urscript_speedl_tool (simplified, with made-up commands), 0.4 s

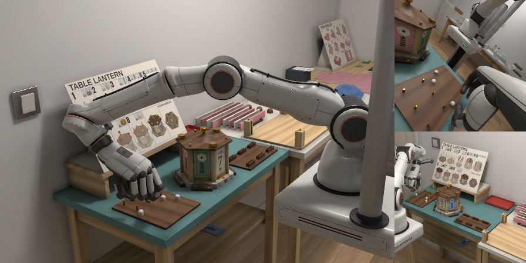R -188 666 1193, 6 100 -1, 95 -6 -31, 15, tips 24 41 155, 24 93 156, 9 61 106, -14 57 94, -30 56 84. Base. Camera 720, -1 35 94, 100 3 0

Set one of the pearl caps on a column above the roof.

speedl(in_tool([-0.001, -0.003, 0.040, 0.00, 0.00, 0.00]), a=5)
rq_move(227)
set_thumb([0.000, 0.000, 0.000])
set_index([0.000, 0.000, 0.000])
set_middle([0.000, 0.000, 0.000])
set_ring([0.000, 0.000, 0.000])
set_little([0.000, 0.000, 0.000])
set_base([0.000, 0.000, 0.000])
